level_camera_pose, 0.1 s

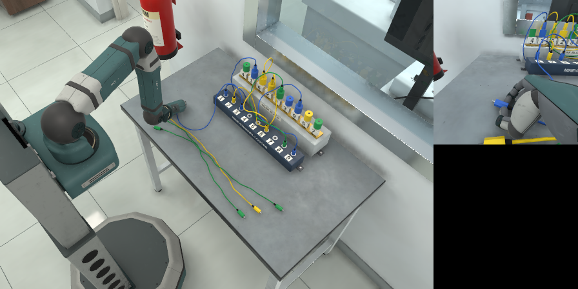R -202 1327 1112, -22 79 57, 93 0 36, 2, tips 18 34 106, 18 58 108, 7 44 67. Base. Camera 2125, -1 82 57, 100 1 0
R450832528478579557593500536002t500500500i500500500m500500500 B500500500

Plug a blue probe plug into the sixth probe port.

R450825528479579557593499536000t501502499i501497499m500501498
